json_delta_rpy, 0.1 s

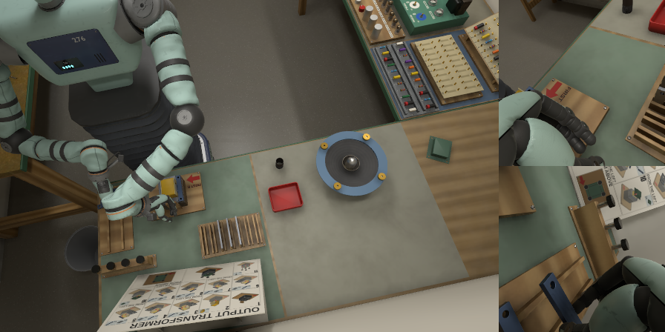R 382 -96 71, 8 -33 -94, 99 16 3, 5, tips 13 26 104, 13 51 105, 5 36 55. L 498 130 135, 48 18 -86, 82 -42 37, 13, tips 13 -26 104, 18 -51 105, 3 -53 105. Base. Camera 776 393 1097, -38 1 -93, 20 98 -7

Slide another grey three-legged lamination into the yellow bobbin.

{"right": {"position": {"x": -5.7, "y": 8.8, "z": 4.4}, "rotation": {"roll": -0.2, "pitch": 0.2, "yaw": 4.0}, "grip": 0.00}, "left": {"position": {"x": 6.4, "y": 16.9, "z": -1.1}, "rotation": {"roll": 2.1, "pitch": -1.6, "yaw": -3.0}, "grip": 0.09, "thumb": {"thumb_x": -0.2, "thumb_y": 1.4, "thumb_z": 0.4}, "index": {"index_x": 0.0, "index_y": -1.4, "index_z": 0.4}}}
